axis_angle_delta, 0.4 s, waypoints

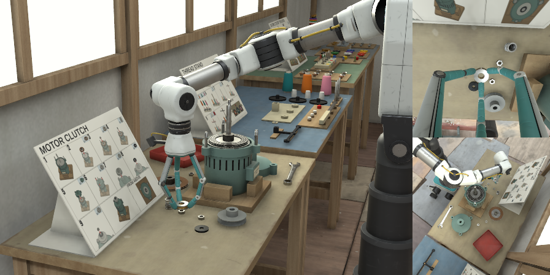R 548 35 57, -1 0 -100, -51 -86 1, 32, tips 0 -22 199, 19 11 199, -20 12 199. Base. Camera 59 1417 696, 28 -91 -29, -96 -29 1

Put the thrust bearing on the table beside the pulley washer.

position: 0.2 0.5 -4.3; rotation: 0.50 -0.78 0.36 0.6; gripper: 1.8; thumb: 0.0 1.1 -0.3; index: -1.4 -0.8 -0.5; middle: 1.4 -0.8 -0.4
base: 0.0 0.0 0.0
